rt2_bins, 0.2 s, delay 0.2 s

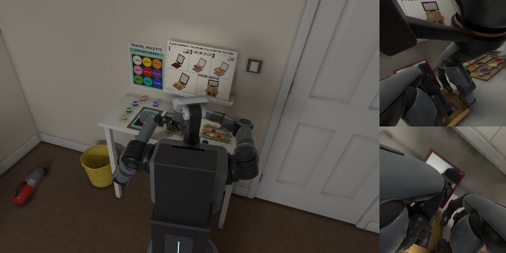R 588 83 10, 9 -1 -100, 93 -35 9, 10, tips 17 27 108, 26 64 109, 6 44 75, -13 40 67. L 579 133 22, 6 -50 -86, -83 45 -32, 0, tips 23 -44 81, 23 -47 124, 6 -44 75, -13 -40 67. Base. Camera -677 -51 1021, 79 7 -61, 13 -99 6

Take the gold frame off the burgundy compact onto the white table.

0 128 128 128 128 128 128 255 128 128 128 128 128 128 128 128 127 128 128 127 128 128 128 128 128 128 255 128 128 128 128 128 128 128 128 128 128 128 128 128 128 128
